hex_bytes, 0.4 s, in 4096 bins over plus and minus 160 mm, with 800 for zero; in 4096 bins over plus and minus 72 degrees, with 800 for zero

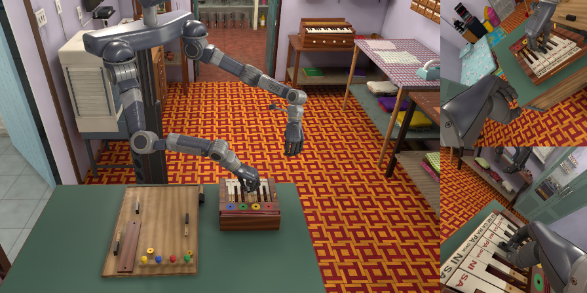R 117 972 1118, 6 100 -3, 100 -6 3, 10, tips 15 33 125, 24 59 126, 6 59 126, -10 43 55, -22 42 51. L 293 899 1283, -7 99 12, 3 -12 99, 20, tips 15 -29 124, 21 -64 125, 4 -64 126, -12 -65 122, -28 -67 109. Base. Camera 1890, 0 56 83, 100 0 0

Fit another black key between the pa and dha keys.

7EF7E65B88057F1839C9B7FD7DD80080183E7FF8008377FF8027EC83B7FA7F0837800800800800800800CB7800800800800800800800800800800800800800800800800800800
